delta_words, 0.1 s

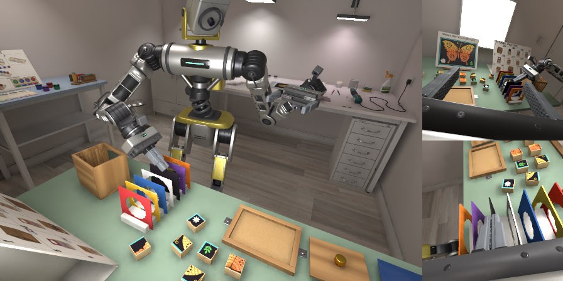R -128 382 539, 68 65 -34, -45 0 -89, 1. L 243 201 641, -71 7 -70, -70 -3 71, 110. Base. Camera 501, 2 47 88, 100 -5 0

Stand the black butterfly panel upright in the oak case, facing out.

R up 7 close 1 B500500500
